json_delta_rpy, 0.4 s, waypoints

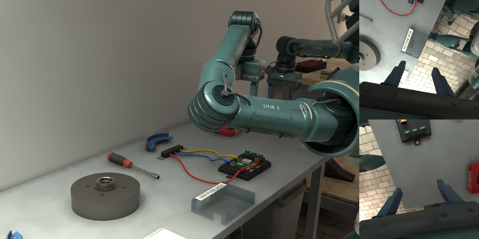R 390 -219 191, 0 0 -100, 100 1 0, 80. L 281 248 310, 0 0 -100, -98 -19 0, 60. Base. Camera -334 1253 652, 60 -74 -31, -77 -63 2

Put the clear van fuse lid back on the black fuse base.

{"right": {"position": {"x": -0.2, "y": 1.1, "z": 0.4}, "rotation": {"roll": -0.1, "pitch": 0.0, "yaw": 0.0}}, "left": {"position": {"x": -0.1, "y": 1.1, "z": -0.5}, "rotation": {"roll": -0.1, "pitch": 0.0, "yaw": 0.0}}, "base": {"forward": 0.2, "left": -26.3, "turn_left": 0.0}}
